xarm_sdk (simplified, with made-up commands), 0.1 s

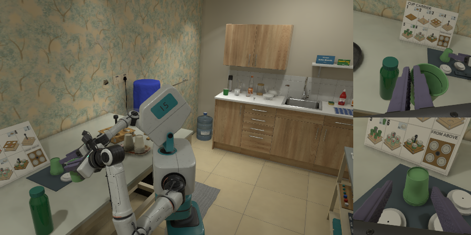R 659 -190 1175, 88 -6 -47, -12 -99 -9, 76. L 466 289 1399, 74 -51 -45, -39 -86 33, 7. Base. Camera 141 1181 1920, -9 -94 -34, -100 9 2
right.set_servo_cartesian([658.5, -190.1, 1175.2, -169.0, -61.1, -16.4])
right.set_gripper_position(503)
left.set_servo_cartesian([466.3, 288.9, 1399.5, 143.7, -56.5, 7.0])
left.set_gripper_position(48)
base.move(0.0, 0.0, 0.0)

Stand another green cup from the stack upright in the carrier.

right.set_servo_cartesian([666.7, -199.7, 1164.5, -179.7, -61.9, -7.3])
left.set_servo_cartesian([466.1, 288.8, 1399.2, 143.5, -56.4, 7.2])
left.set_gripper_position(0)
